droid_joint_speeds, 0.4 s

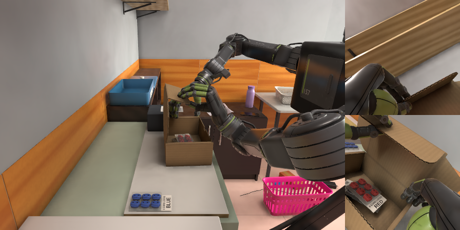R joints 106 55 -116 120 -130 34 -111, 488 -117 91, 13 27 -95, 89 39 24, 70, tips 15 4 124, 21 89 125, 4 89 125, -13 90 122, -28 91 109. L joints 79 31 -115 114 -66 -89 114, 507 16 204, 95 -30 3, 6 9 -99, 1, tips 15 -37 125, 21 -53 126, 4 -53 126, -13 -52 123, -28 -52 109. Torso joints 374. Base. Camera 548 682 384, -1 -94 -34, -100 1 1

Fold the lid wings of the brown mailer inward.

[0.00, 0.00, 0.00, 0.00, 0.00, 0.00, 0.00, 0.27, 0.000, 0.000, 0.000, 0.000, 0.000, 0.000, 0.000, 0.000, 0.000, 0.000, 0.000, 0.000, 0.000, 0.000, 0.000, 0.05, 0.06, 0.03, 0.20, 0.29, 0.09, -0.25, 0.79, 0.000, 0.018, 0.000, 0.001, -0.035, -0.001, 0.002, -0.033, -0.001, -0.001, -0.035, -0.001, 0.000, -0.028, 0.000, 0.000, 0.000, 0.000, 0.000]
